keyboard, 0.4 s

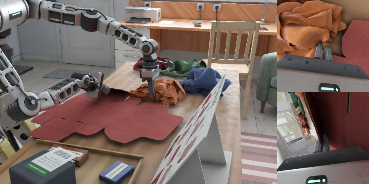R -145 499 1356, 40 45 80, -17 89 -42, 2. L 63 504 1298, 8 100 -5, -32 -2 -95, 7. Base. Camera 534, 0 35 93, 100 -1 0

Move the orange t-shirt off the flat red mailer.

R> x2 L> x1
